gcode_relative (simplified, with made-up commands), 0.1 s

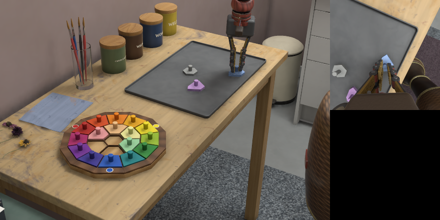R 441 -406 887, 1 -1 -100, -100 -7 -1, 12. Base. Camera 339 1233 1721, 18 -83 -53, -98 -21 0

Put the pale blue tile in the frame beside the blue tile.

G91 G1 X0.0 Y-0.1 Z3.9 A0.0 B0.0 C0.0 S0.5
